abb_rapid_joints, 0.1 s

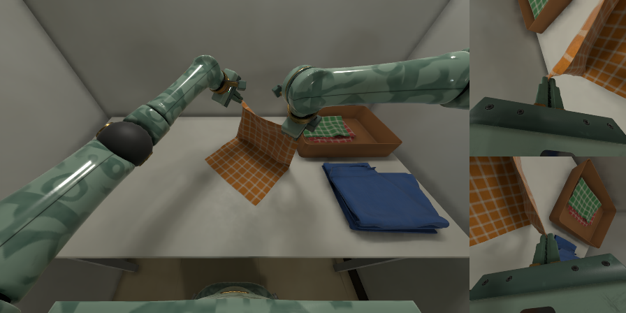R joints 115 35 -110 110 104 -106 62, 537 -203 233, 43 -31 -85, 61 -60 52, 2. L joints 82 -1 -49 41 76 -68 -84, 739 -18 232, 53 -49 -70, -52 46 -72, 3. Torso joints 319. Base. Head 0 49. Camera 152 -1 552, 66 0 -75, 0 -100 0
T_ROB_R: MoveAbsJ [115.4,34.7,-109.6,110.1,103.8,-105.8,62.4], vmax, fine, tool0;
T_ROB_R: g_MoveTo 1.8;
T_ROB_L: MoveAbsJ [82.2,-0.9,-48.9,41.4,75.9,-67.6,-83.9], vmax, fine, tool0;
T_ROB_L: g_MoveTo 2.6;
Set_torso [319.2];
Set_base [0.0,0.0,0.0];
Set_head [-0.1,48.7];

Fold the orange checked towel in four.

T_ROB_R: MoveAbsJ [114.5,32.1,-111.3,112.8,102.7,-106.1,68.3], vmax, fine, tool0;
T_ROB_R: g_MoveTo 0.9;
T_ROB_L: MoveAbsJ [77.9,3.8,-49.8,51.0,75.4,-70.4,-79.2], vmax, fine, tool0;
T_ROB_L: g_MoveTo 5.7;
Set_base [0.1,0.1,0.0];
